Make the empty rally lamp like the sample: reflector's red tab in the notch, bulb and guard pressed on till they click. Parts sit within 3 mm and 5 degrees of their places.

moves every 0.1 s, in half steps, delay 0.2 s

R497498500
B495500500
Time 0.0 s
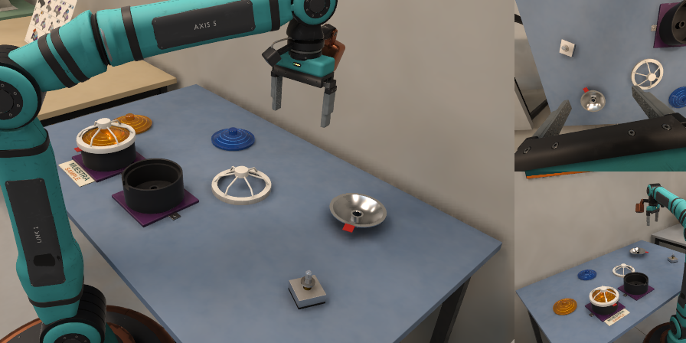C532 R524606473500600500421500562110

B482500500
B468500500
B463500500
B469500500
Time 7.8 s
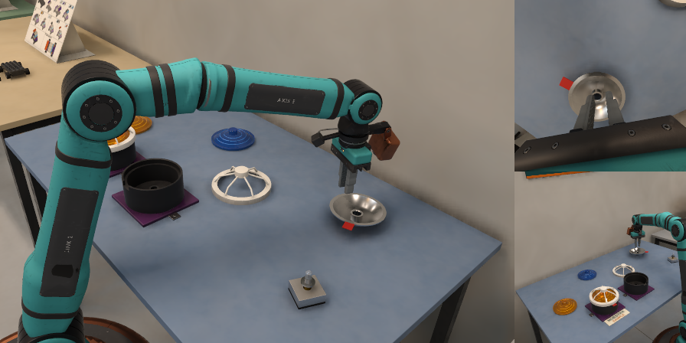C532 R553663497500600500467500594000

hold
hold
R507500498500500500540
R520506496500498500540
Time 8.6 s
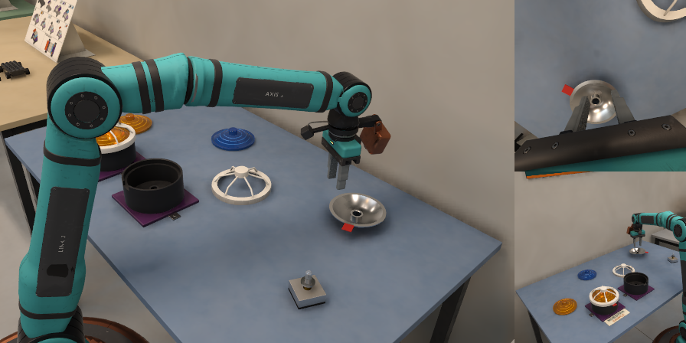C532 R554663497500600500467500594046

R565552492498490499500
R550552494500492500500
R530542495
R515532495
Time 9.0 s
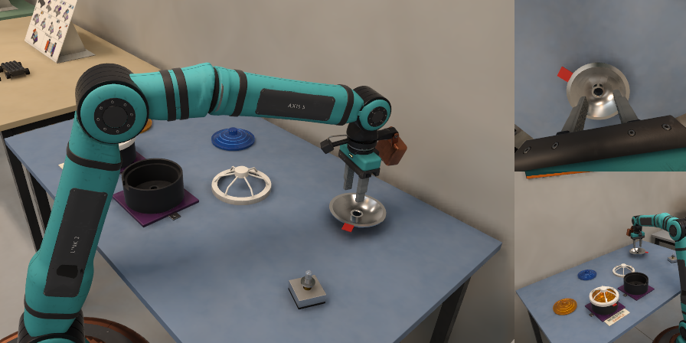C532 R565671495500600500461500592046

R503520497
hold
hold
hold
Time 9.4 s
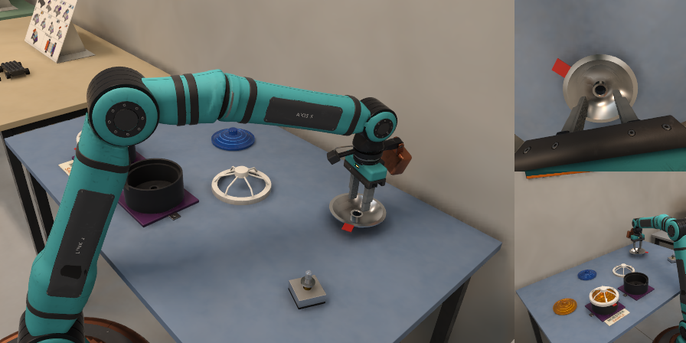C532 R567676495500600500460500592046

hold
R499508502
R499520502
R499536502498500499500
R498544499
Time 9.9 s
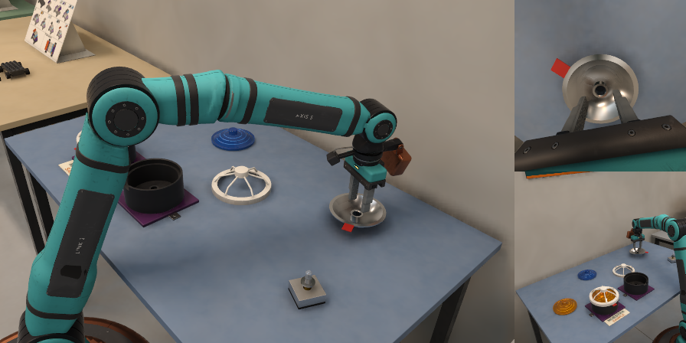C532 R567678495500600500460500592046

R498542499
R498534499
R498520499
R498510499501500498500
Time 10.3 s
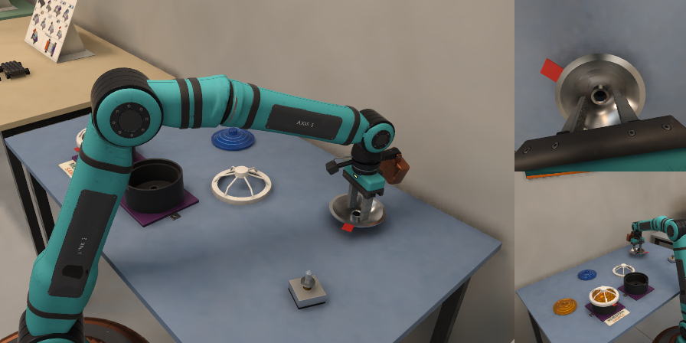C532 R568684495500600499460500592046

hold
R496498498501500498460
R496498498500500500460
R498496499500500500468
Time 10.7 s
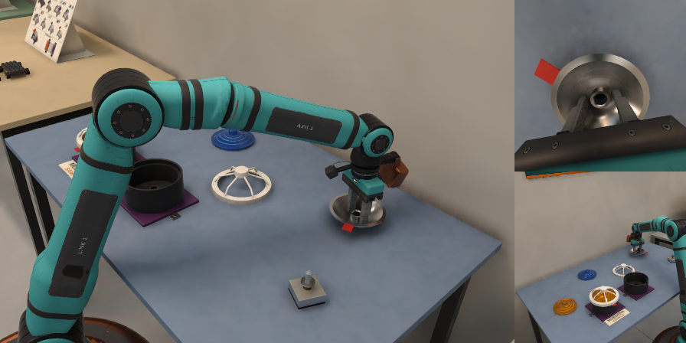C532 R568686495501600500460500592032

hold
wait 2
R497484501
R496470500
R493446501
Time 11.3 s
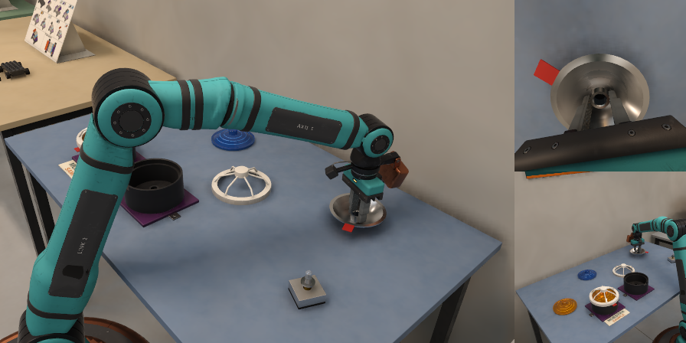C532 R568686495500600500460500592031

R487426501
R466404503500502500500
R442390508500504500500
R411396510500508500500
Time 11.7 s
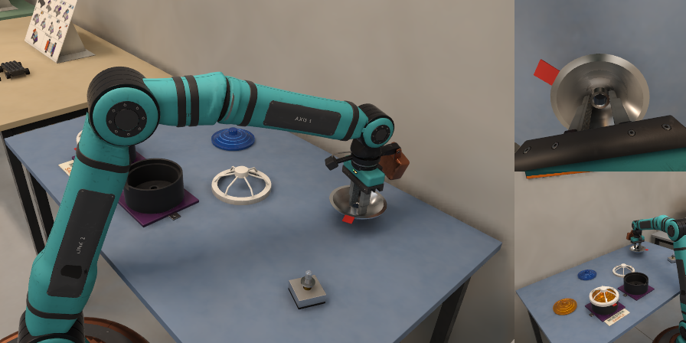C532 R566676495501600500460500592031

R388410513500510500500
R370432516500512500500
R362448517500514500500
R357462517499514502500
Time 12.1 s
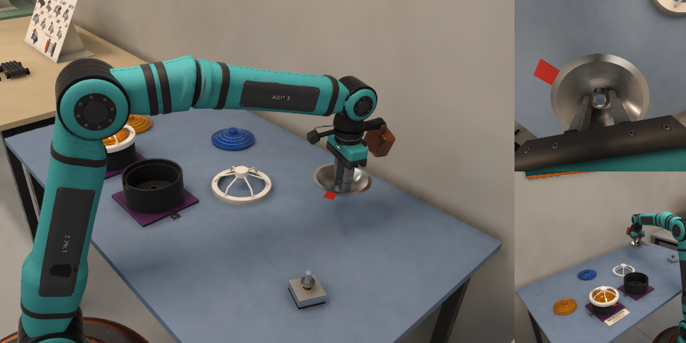C532 R550661497501600500465501594031

R354472518499514502500
R351476518499514502500
R350478517502514501500
R349478518502514501500
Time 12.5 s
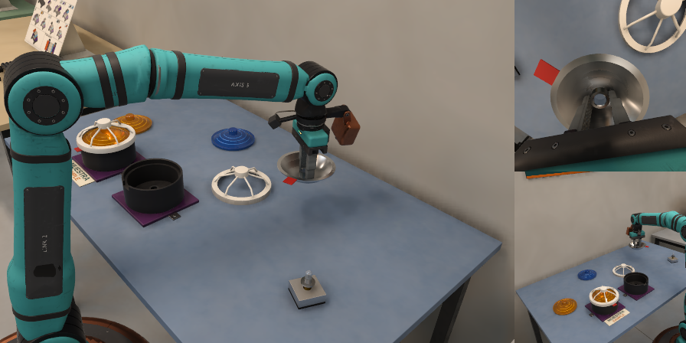C532 R527656500501600499473501596031

R351478517502514501500
R352480517500514502500
R351480518500514502500
R350480517500514502500
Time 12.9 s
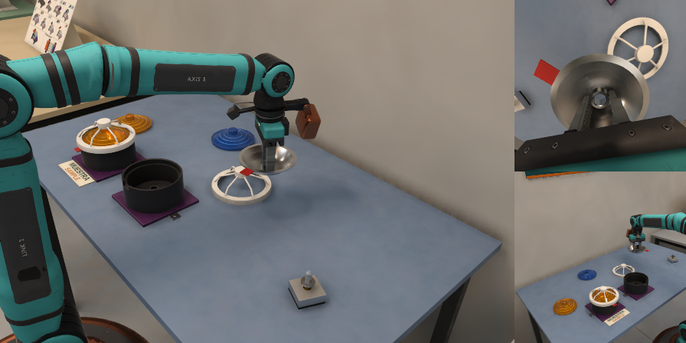C532 R503653503501600500480501598031

R350478518502514500500
R351478517502514500500
R352478518502514502500
R351480518500514502500
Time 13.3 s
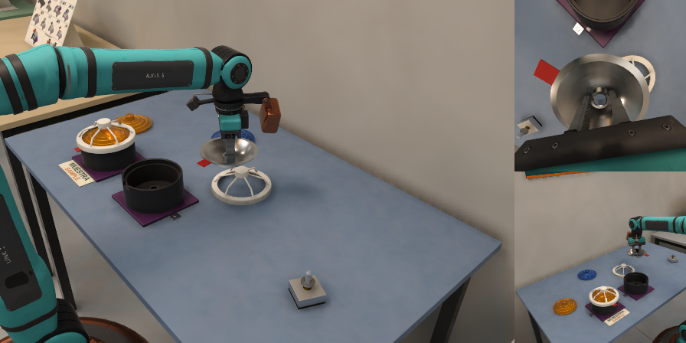C532 R480650506501600500488500599031

R352482517500512502500
R354486517500512502500
R361488516502510502500
R377496514
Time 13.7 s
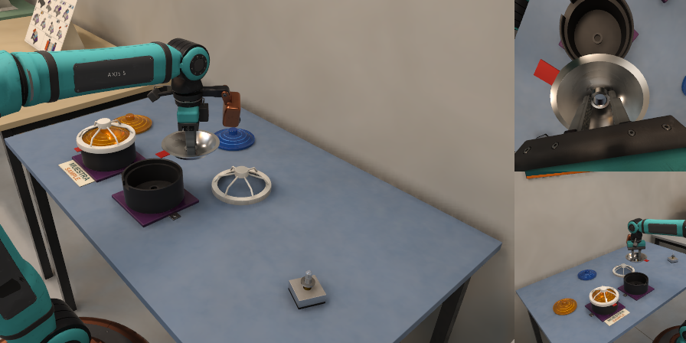C532 R456648509501600499496501600031

R396502513502504502500
R426510508500502502500
R452514505
R474510504
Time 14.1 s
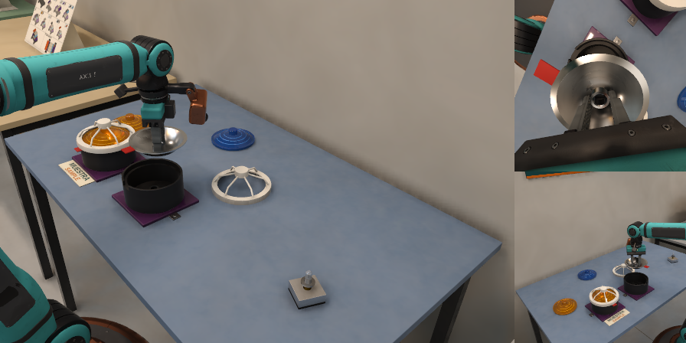C532 R438648511500600500499500600031

R488506502
R494500500
hold
hold
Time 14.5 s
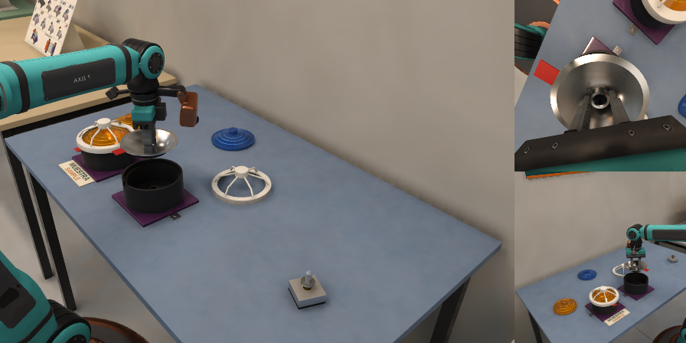C532 R435650512500600500499500600031

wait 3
R500498498
hold
hold
R500510498
R500524496
R500546496
R500566494
R500580496
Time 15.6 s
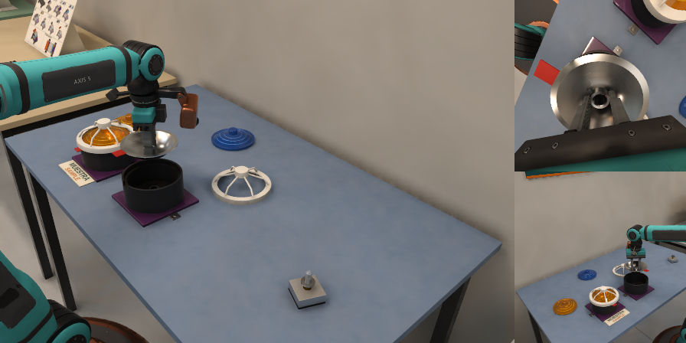C532 R435652511500600500499500600031

R500584496
R500574498502500498500
R500560498
R498544498
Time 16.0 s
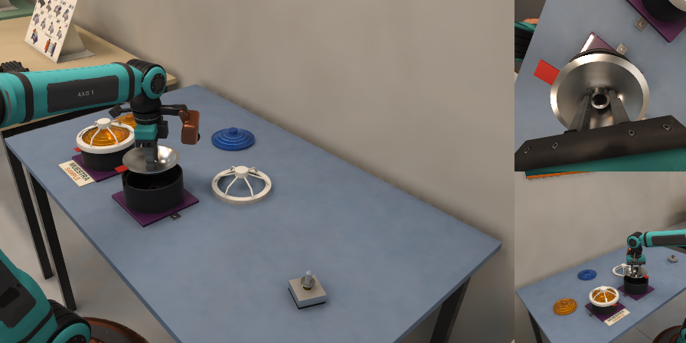C532 R436665511500600499499501600031

R498532498
R498526498
R500522498
R500518500
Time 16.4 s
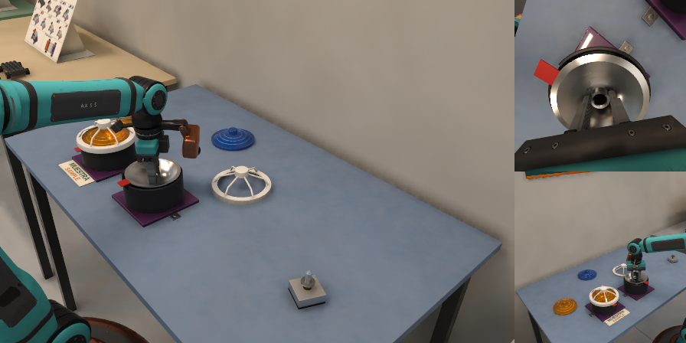C532 R436673511500600500499500600031

R500514500
hold
hold
R500502498
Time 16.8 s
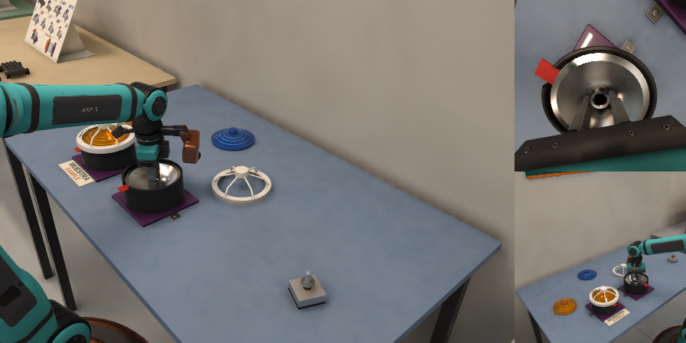C532 R436676511500600500499500600031

hold
hold
R500500498500500500515
hold
R500496498
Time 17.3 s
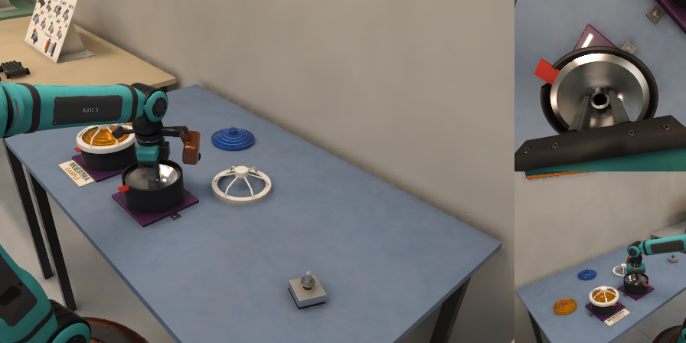C532 R436676511500600500499500600044

R500494498
R500484498
R500470498500500498490
R502442496
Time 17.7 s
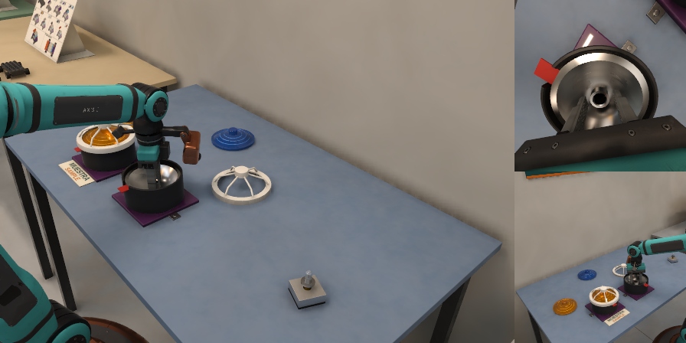C532 R436675511500600500499500600046

R508422490
R536422466500496500500
R567438441500494500500
R592460418500490500500
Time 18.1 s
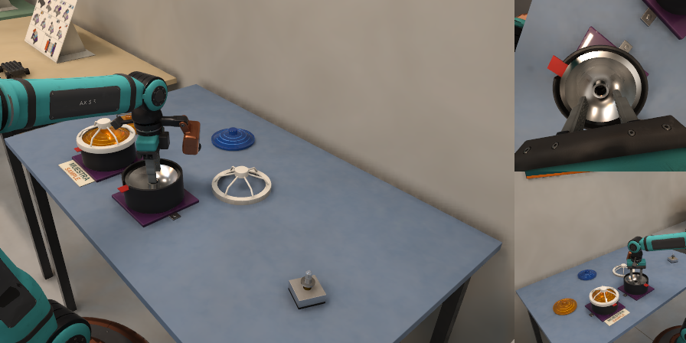C532 R437665510501600500498500600036

R603476409500486500500
R608488402500482500500
R610496400498480500500
R611500399498480498500
